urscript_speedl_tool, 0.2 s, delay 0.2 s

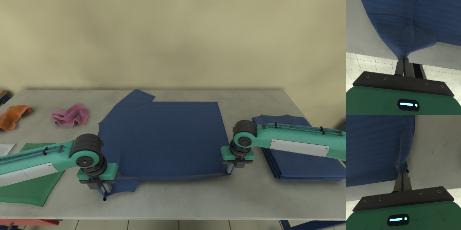R 239 616 280, 0 99 -15, 100 0 1, 3. L -236 580 194, 1 99 -16, 100 0 0, 3. Base. Head 0 46. Camera 1469, 0 72 70, 100 0 0

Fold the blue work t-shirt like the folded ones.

speedl(in_tool([0.042, -0.001, -0.051, -0.02, -0.13, 0.01]), a=5) # right
rq_move(250) # right
speedl(in_tool([0.073, 0.001, -0.102, -0.01, -0.15, 0.00]), a=5) # left
rq_move(251) # left
set_base([0.000, 0.000, 0.00])
set_head([0.00, 0.00])
